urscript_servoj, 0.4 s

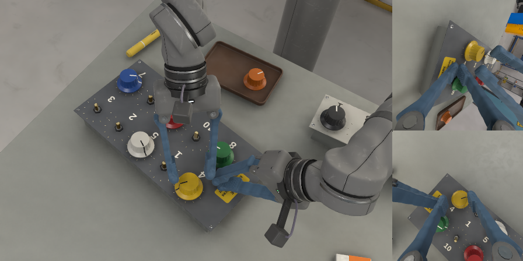R joints 77 -8 -74 33 90 -69 13, 757 110 109, 36 35 -86, 69 -72 0, 44. L joints 64 21 -50 36 124 -90 36, 720 154 65, 11 -70 -70, 11 -69 71, 0. Camera 1045 303 815, -43 -28 -86, -59 81 3
servoj([1.3457, -0.1356, -1.2925, 0.5675, 1.5775, -1.2000, 0.2303]) # right
rq_move(164) # right
servoj([1.1115, 0.3672, -0.8717, 0.6367, 2.1579, -1.5735, 0.6276]) # left
rq_move(255) # left

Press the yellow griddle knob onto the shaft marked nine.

servoj([1.3125, -0.1690, -1.3076, 0.4990, 1.5178, -1.1115, 0.2390]) # right
servoj([1.1062, 0.3437, -0.8719, 0.5844, 2.1441, -1.5605, 0.5867]) # left
